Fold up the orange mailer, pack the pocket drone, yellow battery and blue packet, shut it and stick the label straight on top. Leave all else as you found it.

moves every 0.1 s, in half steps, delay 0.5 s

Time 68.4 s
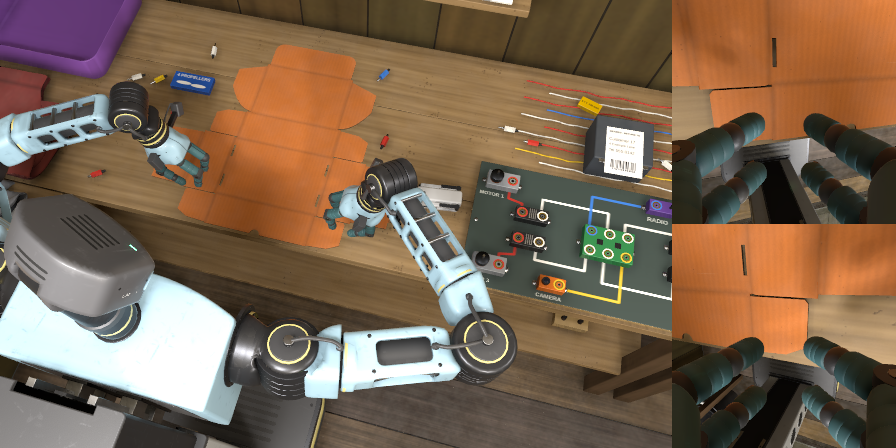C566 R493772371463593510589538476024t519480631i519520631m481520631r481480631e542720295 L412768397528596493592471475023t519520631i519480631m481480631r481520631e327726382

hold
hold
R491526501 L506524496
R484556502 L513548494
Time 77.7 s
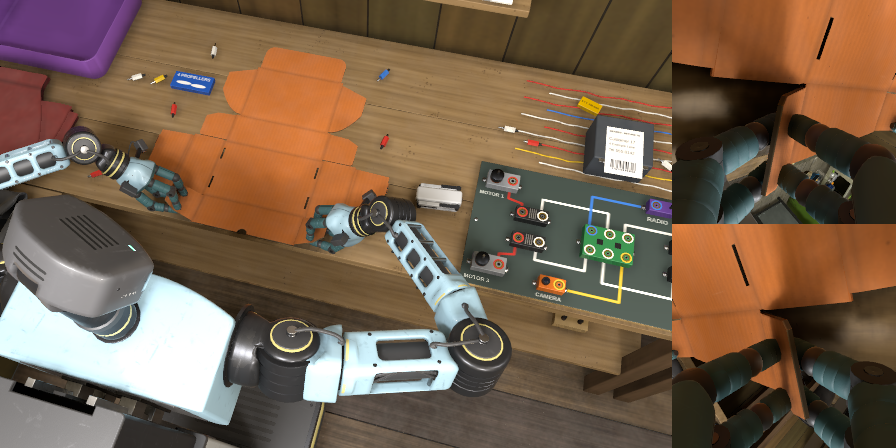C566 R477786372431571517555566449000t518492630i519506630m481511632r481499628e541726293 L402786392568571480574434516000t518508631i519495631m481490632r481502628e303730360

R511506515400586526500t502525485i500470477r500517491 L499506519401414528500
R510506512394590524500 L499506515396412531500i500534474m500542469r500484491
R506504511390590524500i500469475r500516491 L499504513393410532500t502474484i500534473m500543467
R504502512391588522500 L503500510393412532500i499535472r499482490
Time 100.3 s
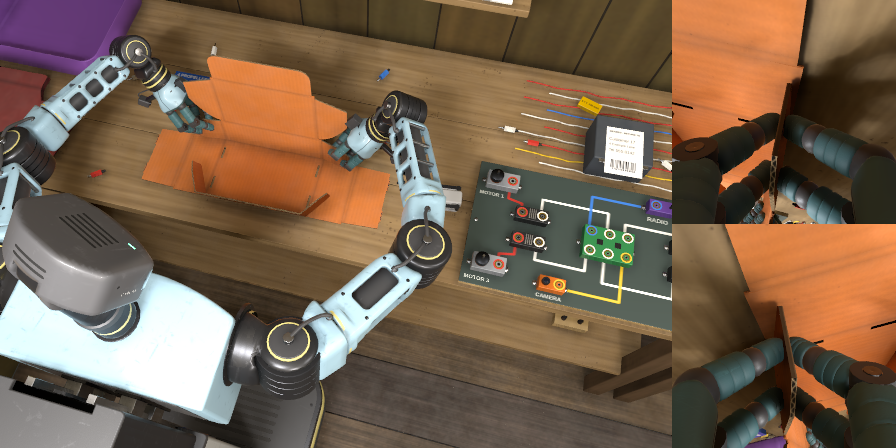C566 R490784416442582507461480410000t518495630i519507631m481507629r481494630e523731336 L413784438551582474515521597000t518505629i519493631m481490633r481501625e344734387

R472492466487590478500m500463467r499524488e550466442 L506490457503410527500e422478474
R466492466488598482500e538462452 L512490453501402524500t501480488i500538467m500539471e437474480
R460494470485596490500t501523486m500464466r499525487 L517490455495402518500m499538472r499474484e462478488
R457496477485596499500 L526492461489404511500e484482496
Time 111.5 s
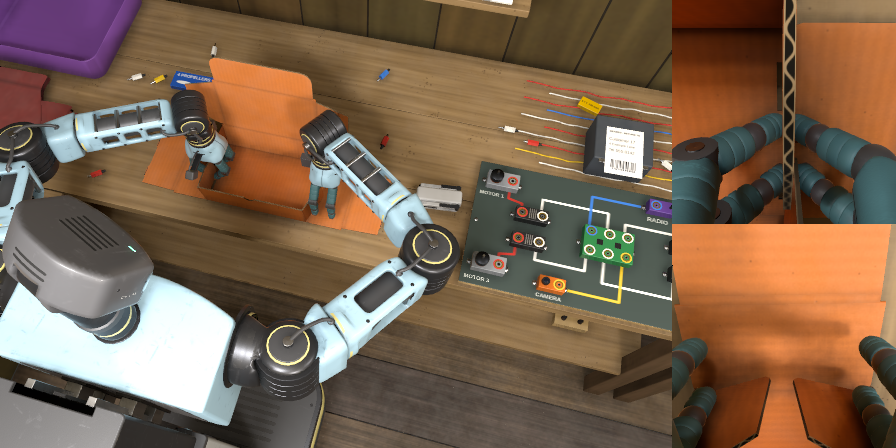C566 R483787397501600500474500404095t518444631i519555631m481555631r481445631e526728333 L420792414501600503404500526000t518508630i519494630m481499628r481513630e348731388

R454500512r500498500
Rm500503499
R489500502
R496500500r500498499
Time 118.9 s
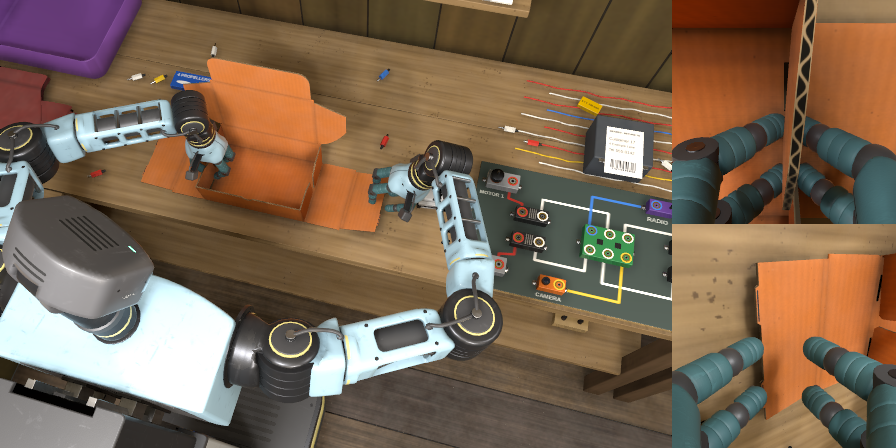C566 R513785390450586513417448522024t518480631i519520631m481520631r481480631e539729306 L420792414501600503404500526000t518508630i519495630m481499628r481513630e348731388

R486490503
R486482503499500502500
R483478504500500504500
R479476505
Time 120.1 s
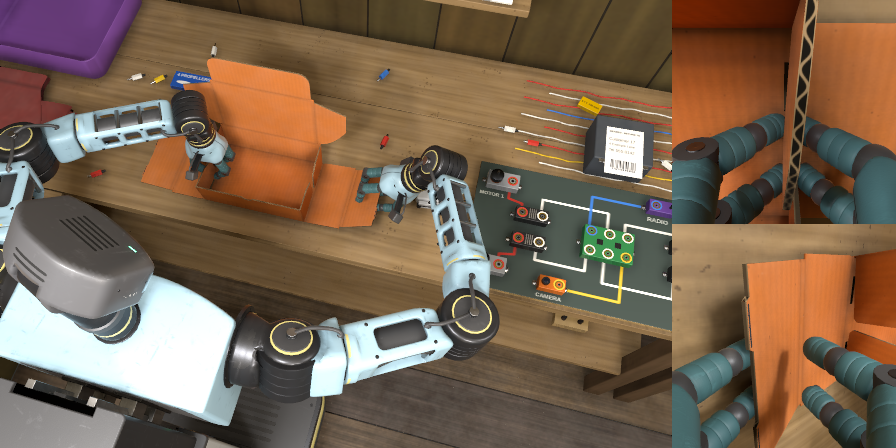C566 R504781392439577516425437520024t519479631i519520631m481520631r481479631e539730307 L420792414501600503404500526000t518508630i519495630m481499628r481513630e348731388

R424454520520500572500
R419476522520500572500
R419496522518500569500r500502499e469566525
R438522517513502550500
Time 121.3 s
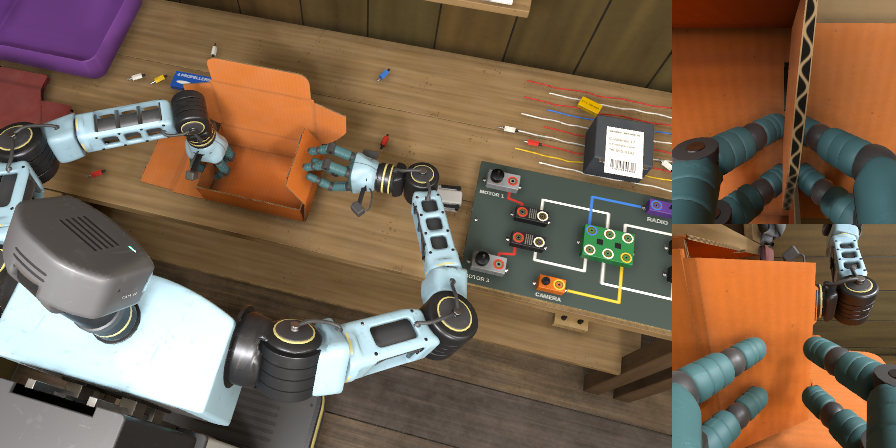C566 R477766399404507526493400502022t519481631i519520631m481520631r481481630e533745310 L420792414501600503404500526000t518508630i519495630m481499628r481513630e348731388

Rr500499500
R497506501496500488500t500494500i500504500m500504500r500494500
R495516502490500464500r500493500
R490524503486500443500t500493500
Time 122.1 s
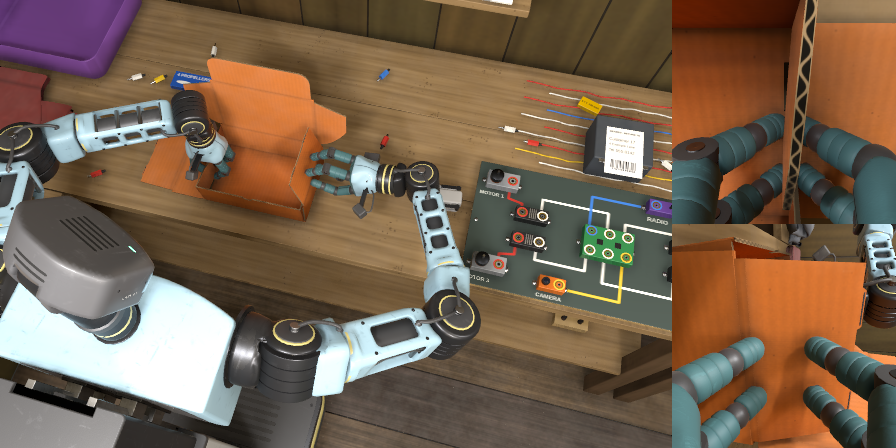C566 R478770399405519525481402505025t519480631i519522631m481522631r481481630e533743310 L420792414501600503404500526000t518508630i519495630m481499628r481513630e348731388

R481510505480500424500m500498500 L499506497
R481512505480500424500m500497500 L499502497
R481512505480500424500i500498500 L499498497
R483516506480502424500 L499496497
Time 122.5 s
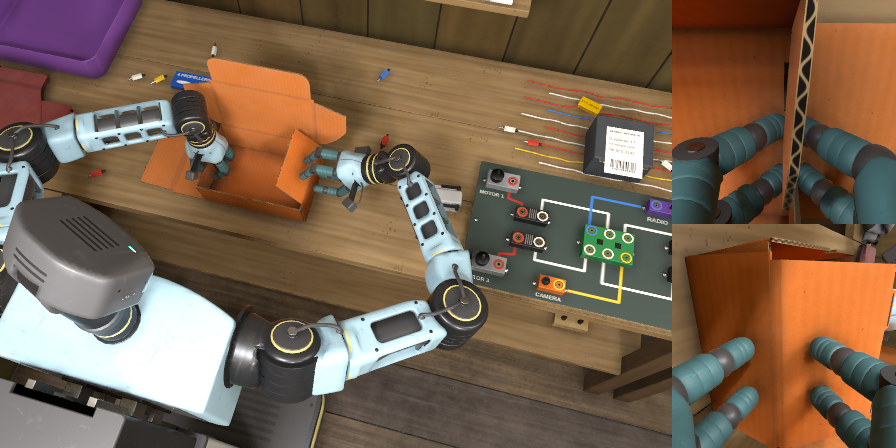C566 R476775399423560520442420515034t519475631i519525631m481526631r481475631e536733314 L420792414501600503404500526000t518508630i519495630m481499628r481513630e348731388

R483520504481502422500m500498499
R484530502484500430500i500499500
R487546501487500446500m500498500
R492548499490500464500
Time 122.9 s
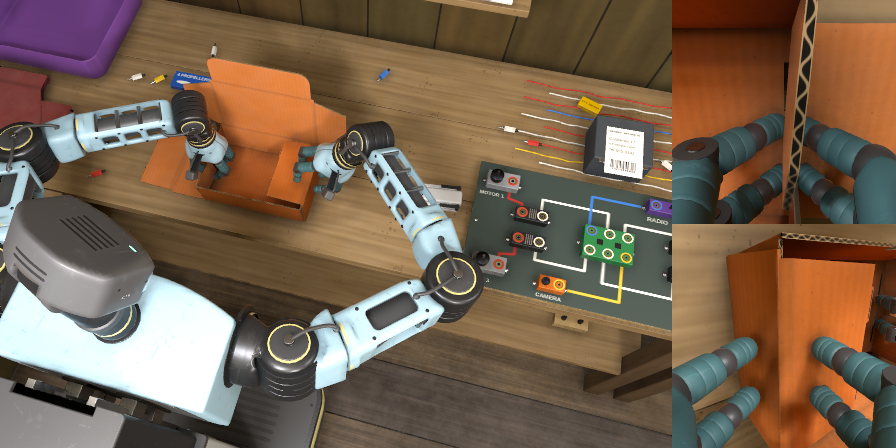C566 R474777400454588511415453522032t519476631i519525631m481525631r481475631e533726324 L420792414501600503404500526000t518508631i519494630m481499628r481513630e348731388

R494536498495500481500
Rr500501500
Rt500501500m500499500
Lt500492496i500514492
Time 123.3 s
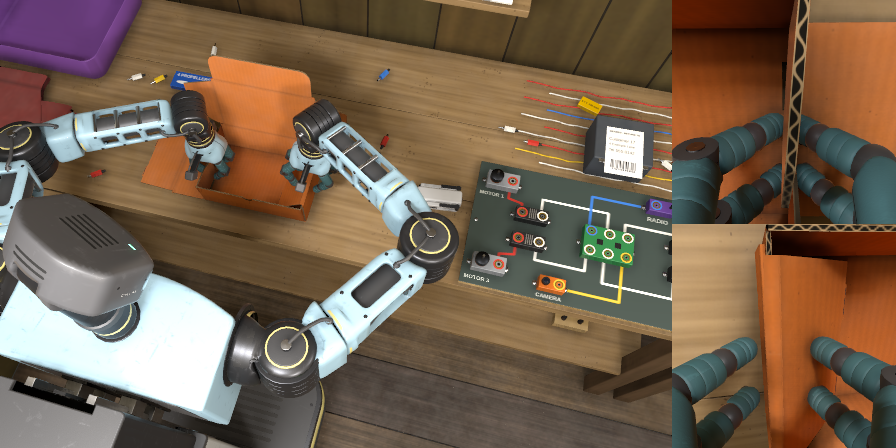C566 R473781400489599503404488526032t519476631i519524631m481524630r481475631e526722335 L420792414501600503404500526000t518508631i519494631m481499628r481513630e347731388

Rr500502500
Rt500505499i500493499m500493499r500507499
R501500496t500515495i500478492m500478492r500522492
R503500497t500524490i500466484m500466483r500534484
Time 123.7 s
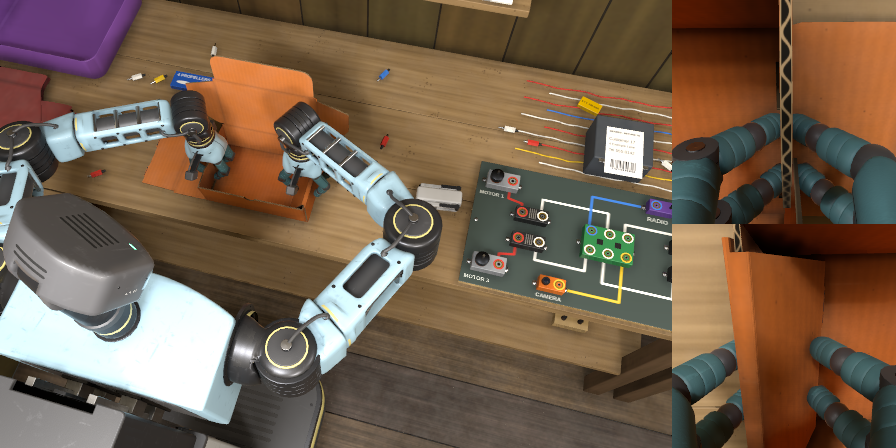C566 R472786401500600500403500526033t519475631i519524631m481523631r481475631e520722341 L420792414501600503404500527000t518508631i519494631m481499628r481513630e347731388

R503498497t500524489i500468482m500467481r500535481
R503498497t500518492i500478487m500477487r500529484
R504496495t500517493i500478488m500477487r500528484
R506496496
R506496496i500477487m500476486
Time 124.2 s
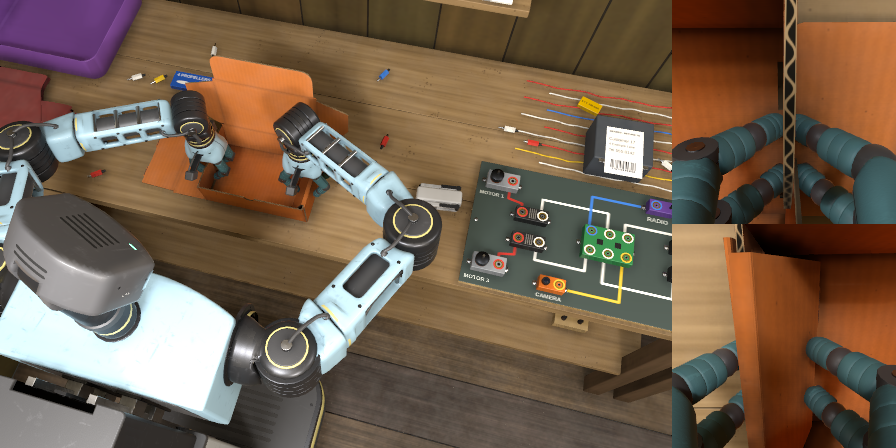C566 R473786400501600500403501526023t519479630i519518630m481518630r481479630e520722341 L420792414501600503404500527000t518508631i519494630m481499628r481513630e347731388

R505498498i500476486
R503498497
hold
hold
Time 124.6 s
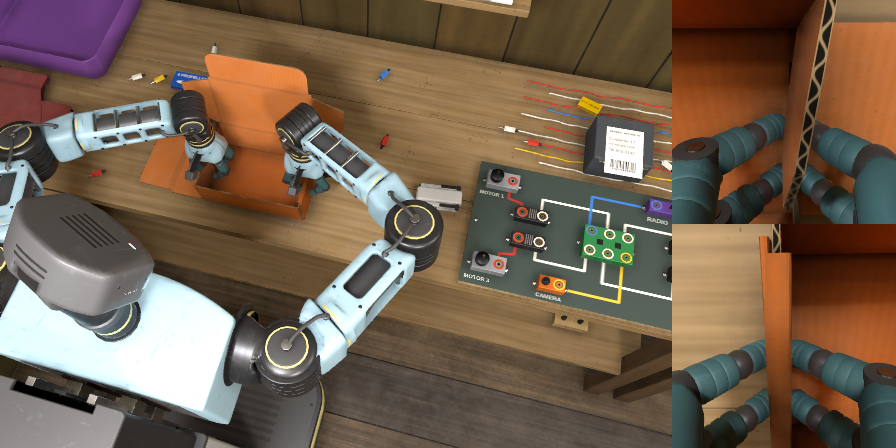C566 R473786400500600500403500526003t519489627i519508626m481508627r481489627e521722341 L420792414501600503404500527000t518509630i519494630m481499628r481513630e347731388

hold
R501502498
R501506498
R499510497
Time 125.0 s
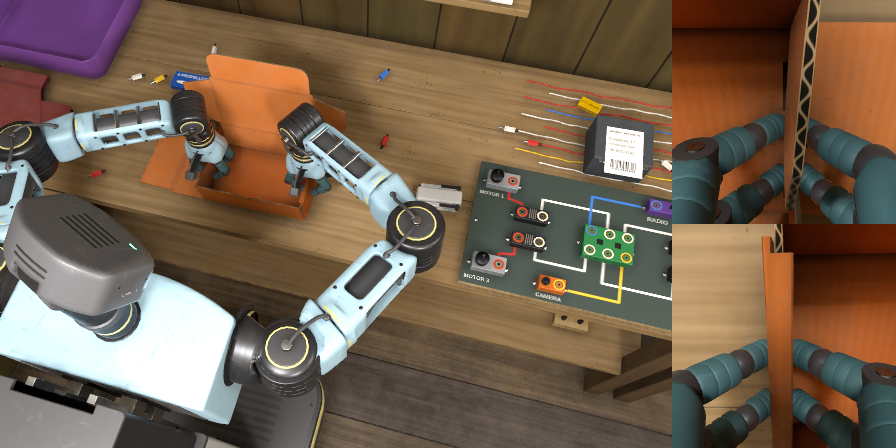C566 R474786400500600500403500526003t519489628i519508627m481508627r481489628e521722340 L420792414501600503404500527000t518509630i519494630m481499628r481513630e347731388

R499510497
hold
hold
L501498498
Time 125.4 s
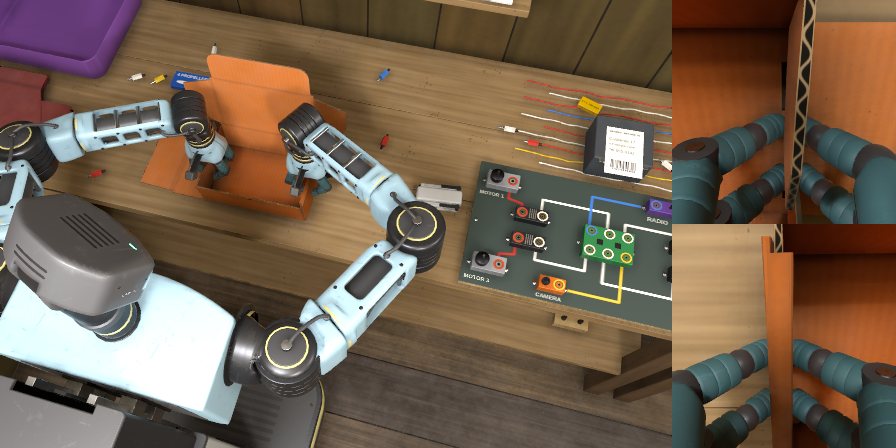C566 R474786400500600500403500526003t519489628i519508627m481508627r481489628e521722340 L420792414501600503404500527000t518509630i519494630m481499628r481513630e347731388

hold
hold
hold
Rt500509496i500488494m500487494r500515493 L499508497
Rt500501500i500501500m500501500r500501500 L500518496
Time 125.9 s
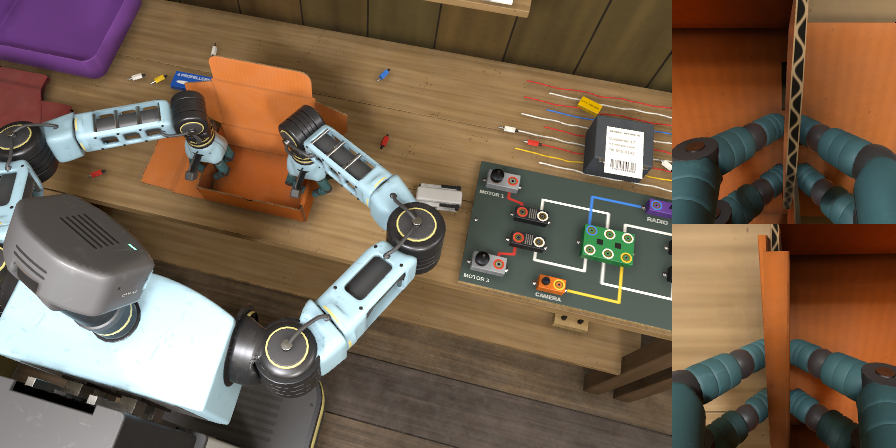C566 R475787400500600500403500526003t519489628i519508627m481508627r481489628e521723340 L421792414501600503404500527000t518509630i519494630m481499628r481513630e347731388

Rt500498500i500502500m500502500r500498500
R500498500t500496500i500504500m500504500r500496500
R500470500t500490501i500512502m500512502r500490501
R503436499t500487502i500516503m500516503r500486502
R505408498t500491502i500517502m500517502r500490502 L497514497i500512495
R505404498t500495502i500513502m500513502
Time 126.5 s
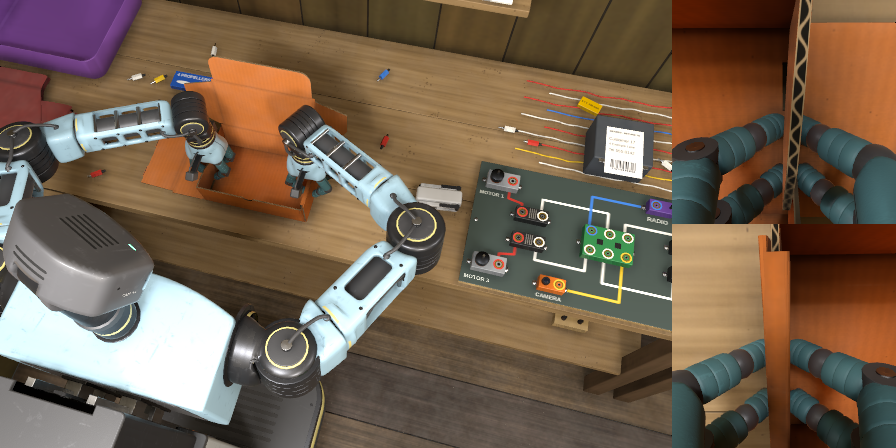C566 R475787400500600500403500526005t519488628i519509627m481509627r481488628e521723340 L421792414501600504404500526000t518508630i519495630m481499628r481513630e347731388

R504428500i500509501m500509501r500498501
Ri500502501m500500501
R500486500t500502500i500496500m500495500r500503500
R498496499t500506498i500488498m500488498r500510498
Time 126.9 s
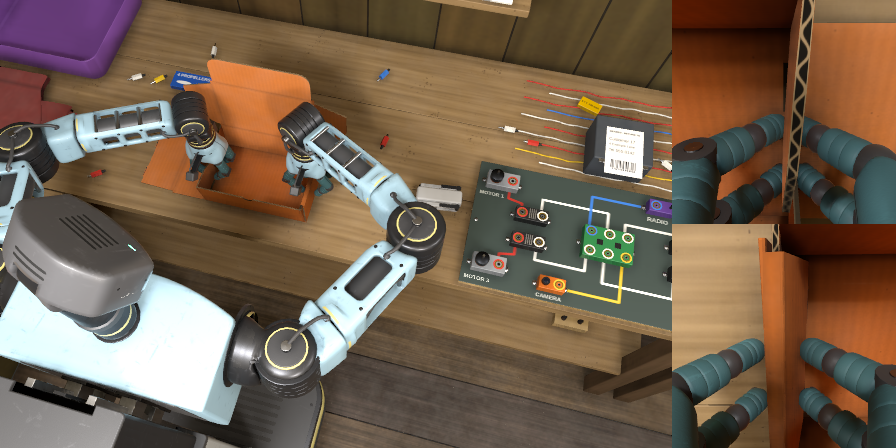C566 R474783400500600500403500526026t519478629i519520630m481520630r481479629e521721340 L421792414501600503404500526000t518508630i519495629m481499628r481513630e348732388

Rt500499500i500496500m500497500r500499500
hold
hold
R534500494
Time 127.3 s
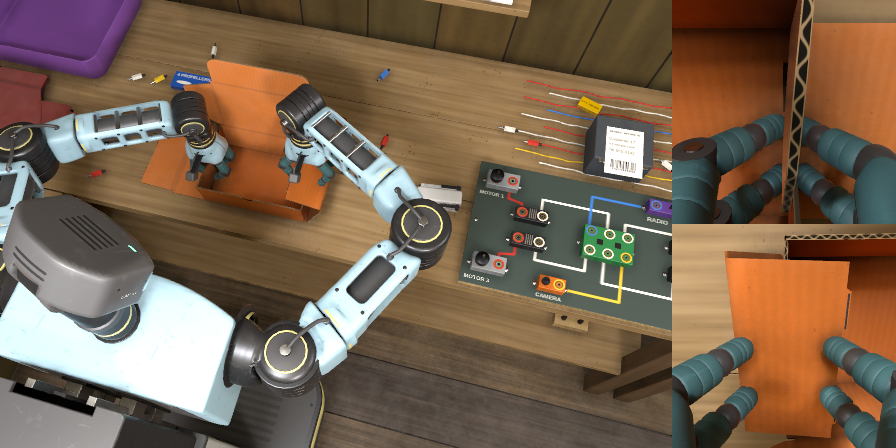C566 R475771399500600500403500526043t519473631i519533631m481532631r481474631e522717339 L421792414501600503404500526000t518508630i519495629m481499628r481513630e348732388

R564500490500498500500e529494470
R561502491
R536506495
R511512498
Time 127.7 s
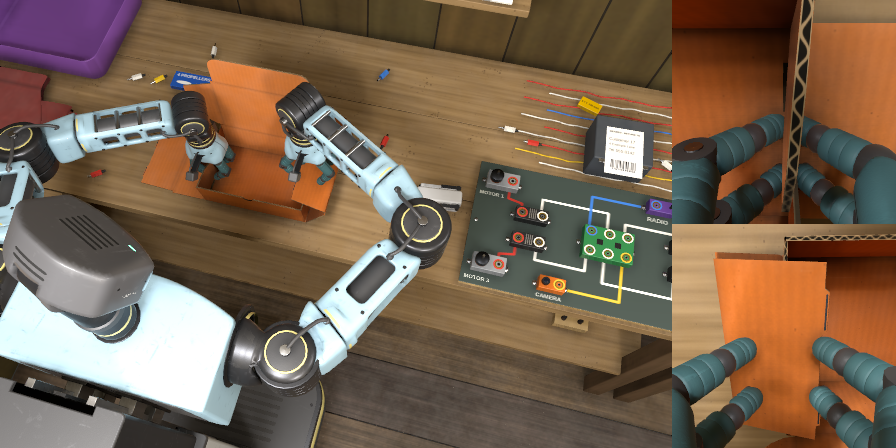C566 R475770399500600500403500526035t519474631i519526631m481526631r481476630e522716339 L421792414501600503404500526000t518508630i519495629m481499628r481513630e348732388

R502516501
R499518502
R500520500m500499499
R500522500
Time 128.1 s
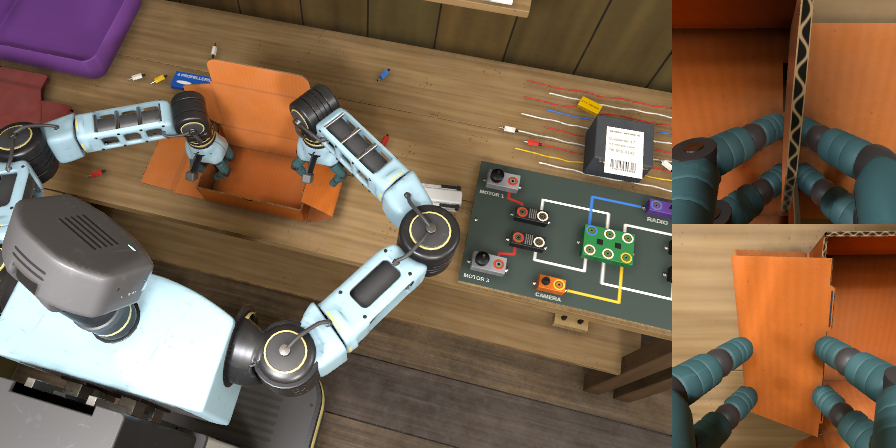C566 R483771398500600500403500525038t519473631i519527631m481527631r481474631e526716335 L421792414501600503404500526000t518508630i519495629m481499628r481513630e347731388

R500524500
R500520500
R500516500
Rm500498500
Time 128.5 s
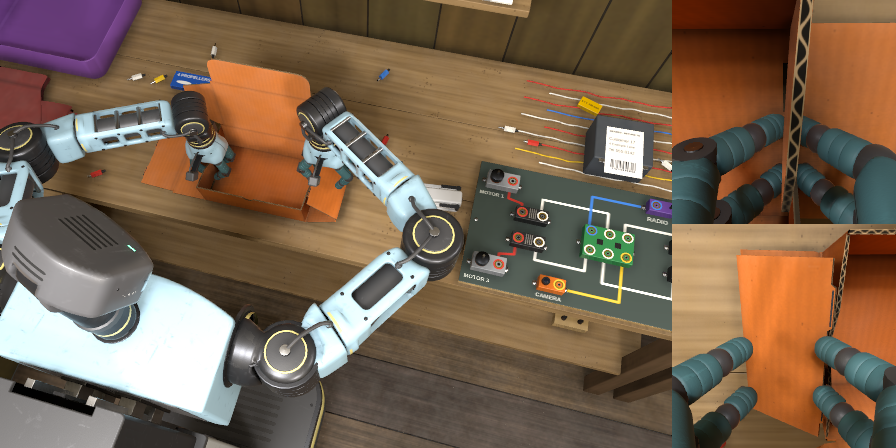C566 R484773398500600500403500525038t519473631i519527631m481528631r481474631e527716335 L421792414501600503404500526000t518508630i519494629m481499628r481513630e348731388

hold
hold
hold
R521500495t500503499i500495499m500496499r500504499
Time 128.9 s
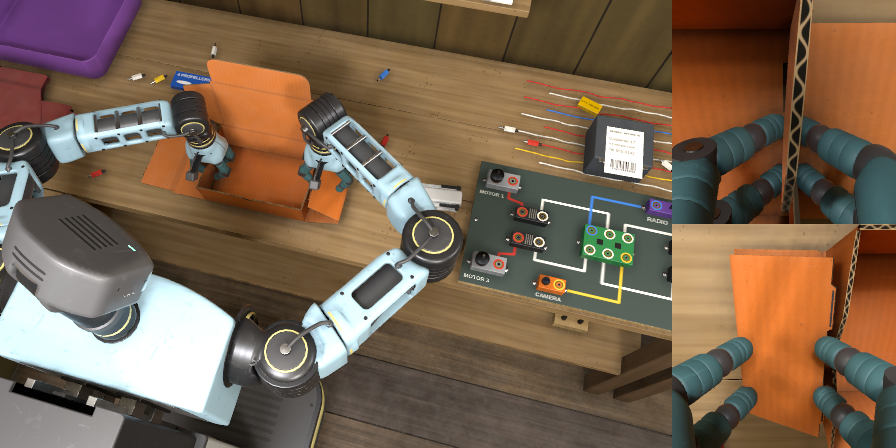C566 R484777398500600500403500525038t519473631i519527631m481528631r481474631e526718335 L421792414501600503404500526000t518508630i519494629m481499628r481513630e348731388

R542500491t500511497i500484495m500484496r500515496
R561500485t500518494i500472489m500473490r500527490
R568498483499500502500t500520493i500470487m500469487r500530487
R564500484502500516500t500493503i500510504m500509504r500489504
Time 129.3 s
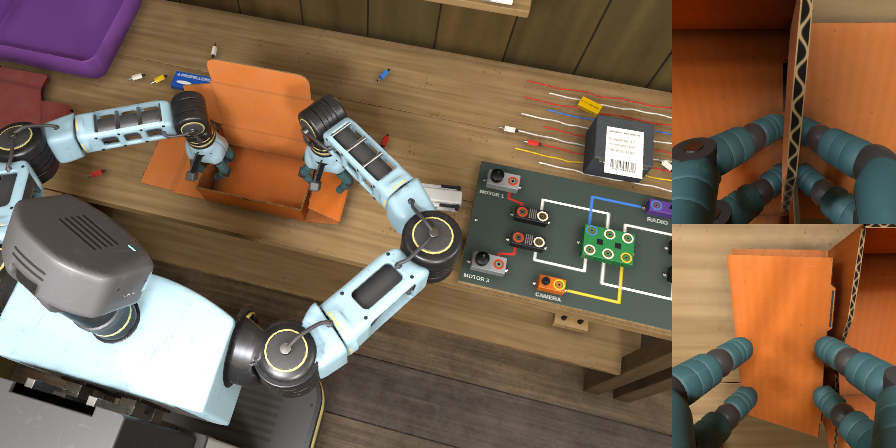C566 R484777398500600500403500525038t519473631i519527631m481528631r481474631e526718335 L421792414501600503404500526000t518508630i519494629m481499628r481513630e348731388

R552508488509500533500t500486505i500524510m500518507
R531510493514500553500i500531511m500519506r500480507
R515516495516500564500i500530509m500509502r500491502
R505518498518500571500i500523505
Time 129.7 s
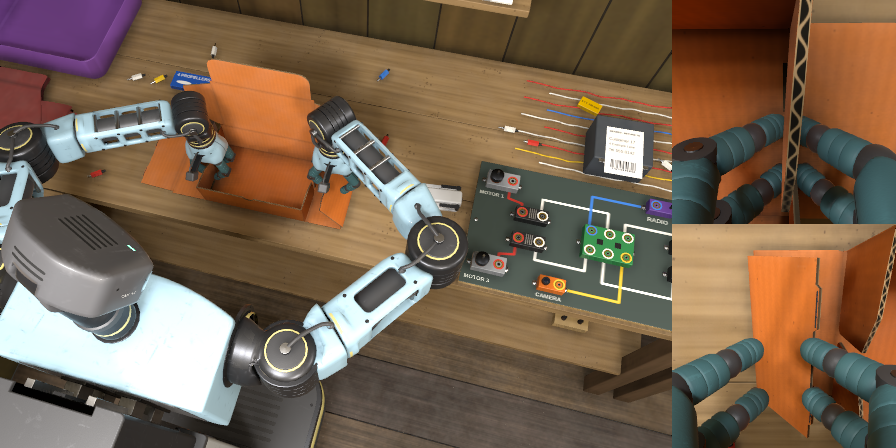C566 R491777396500600501403499525007t519487627i519510625m481511626r481492625e530718330 L421792414501600503404501526000t518508630i519494629m481499628r481513630e348731388

R503512499519502574500m500498500
R500508500520502576500i500499500
R500504500520502572500i500489498m500497499
R499502502515502551500i500487498
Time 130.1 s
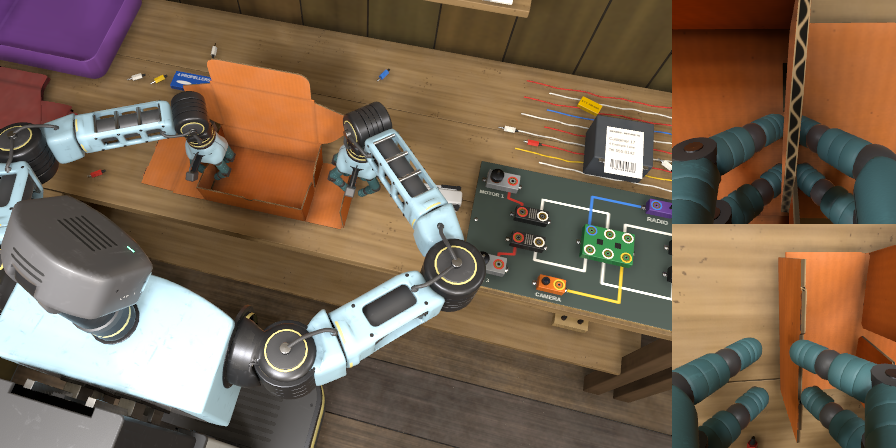C566 R498776395484599504404483524023t519478631i519517628m481522631r481479631e535719322 L421792414501600503403501526000t518508630i519494629m481499628r481513630e348731388

R499500502509502527500m500498500
Ri500495499
R497500501
hold
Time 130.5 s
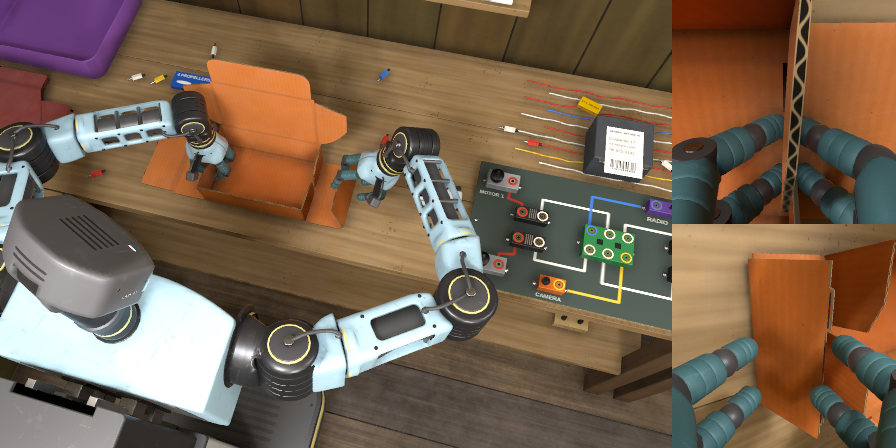C566 R497778395441580514423439520044t519476631i519536633m481525631r481476631e538727311 L421792414501600503404500526000t518508630i519494629m481499628r481513630e347731388

hold
R512500496503500508500
R524504494504500517500
R526516495509500533500
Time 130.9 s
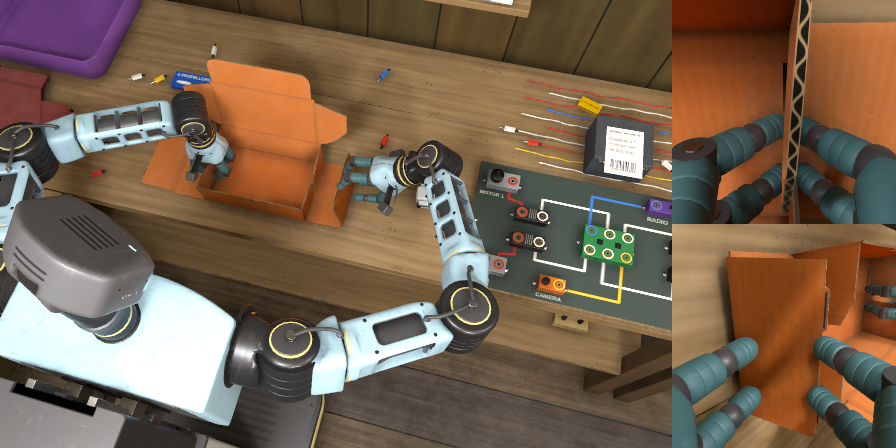C566 R497778395429568518434426517033t519476631i519526631m481523631r481476631e538729309 L421792414501600503404500526000t518508630i519494629m481499628r481513630e347731388

R517526496509500542500
R507524498510500536500
R503514499
R500506500
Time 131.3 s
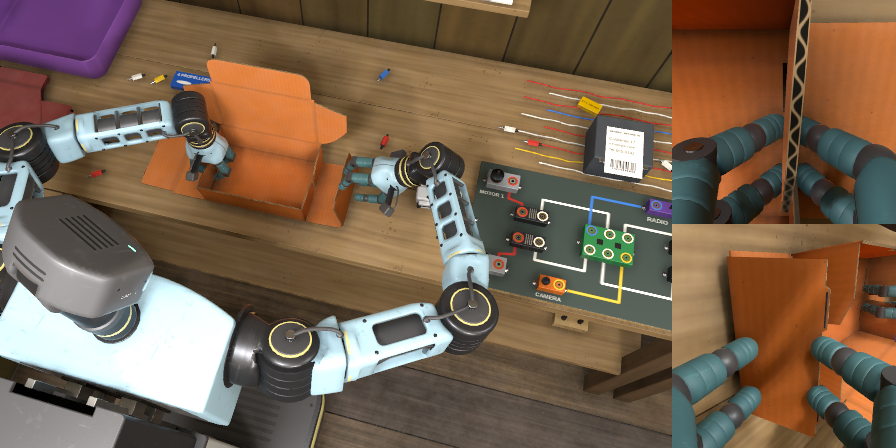C566 R498778395427566519436425516032t519476631i519525631m481524631r481476631e538729309 L421792414501600503404500526000t518508630i519494629m481499628r481513630e348731388

hold
Ri500499500
hold
R507498498m500498499
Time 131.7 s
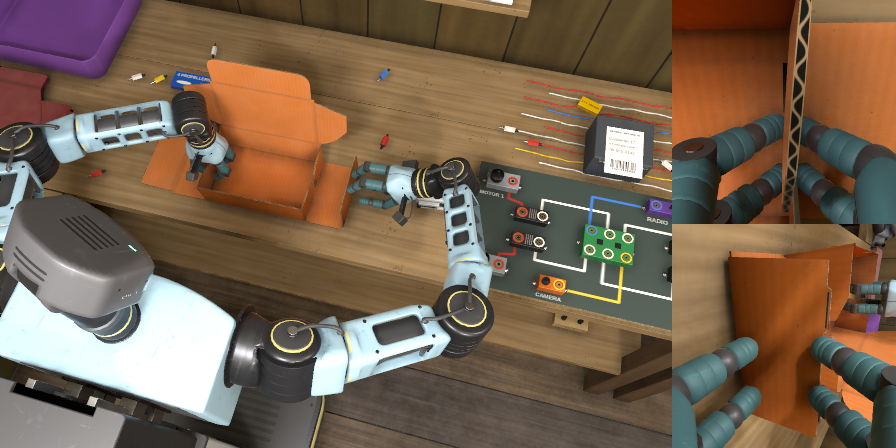C566 R501781394415549522453413512032t519476631i519525631m481525631r481476631e537733309 L421792414501600503404500526000t518508630i519494629m481499628r481513630e348731388

R524492492i500498500
R543486489m500497499
R553482486i500499500
R546484488m500499500
Ri500501500m500501500
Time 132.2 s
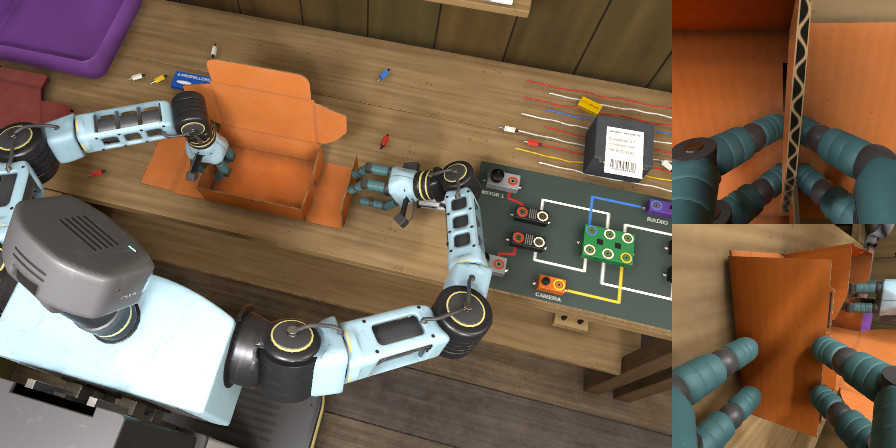C566 R501781394414547522455412511033t519476631i519525631m481525632r481476631e537734309 L421792414501600503404500526000t518508630i519494629m481499628r481513630e348731388

R510494497
hold
hold
hold
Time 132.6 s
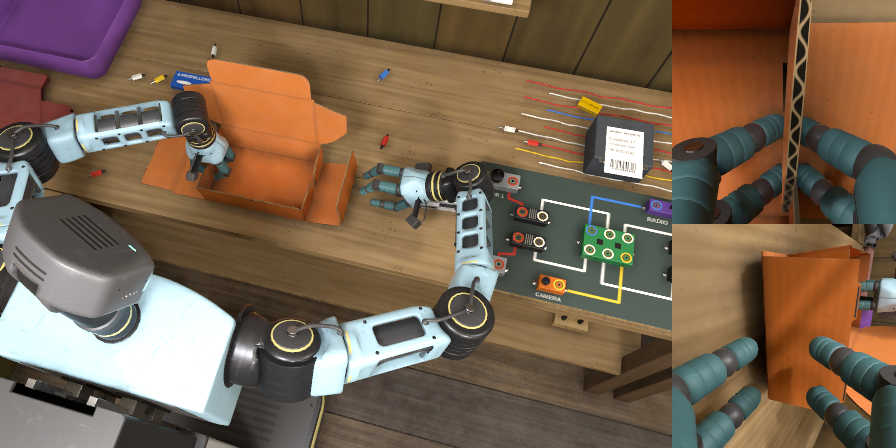C566 R509779392415547522454412511031t519476631i519523631m481523631r481476631e537733308 L421792414501600503404500526000t518508630i519494629m481499628r481513630e348731388

hold
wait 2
R496498500
hold
hold
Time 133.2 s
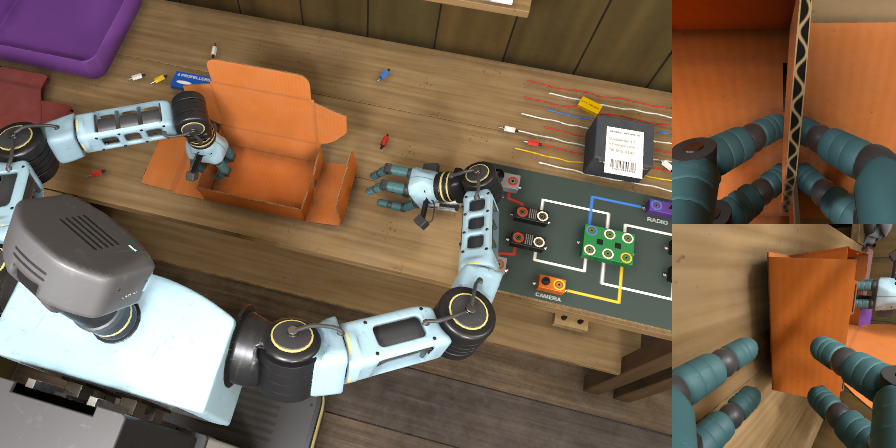C566 R511778391415547522454412511032t519476631i519524631m481524631r481476631e538733308 L421792414501600503404500526000t518508630i519494629m481499628r481513630e347731388

R498500499
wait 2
R477520504495500490500
R456540509495500481500
R441548514495500481500
R439542515498500489500
R441522514503500508500
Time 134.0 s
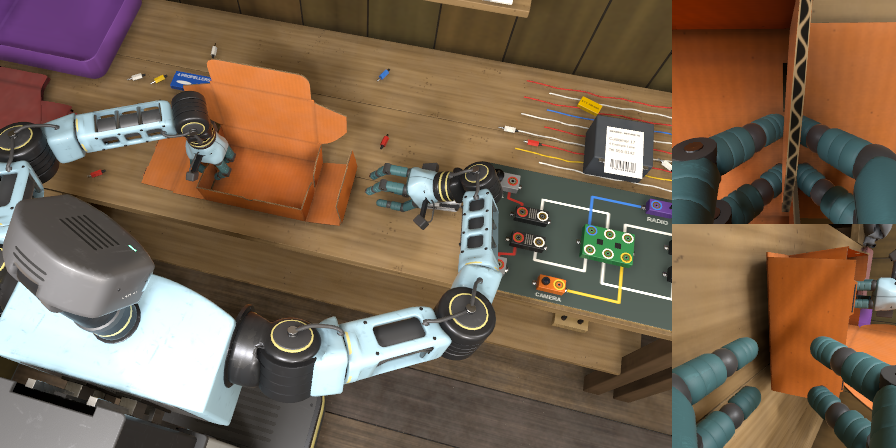C566 R510778391415547522454412511032t519476631i519524631m481524631r481476631e538733308 L421792414501600503404500526000t518508630i519494629m481499628r481513630e347731388

R444504513507500526500e490520515
R446492511510500536500
R448484512509500538500
R446478511506500528500
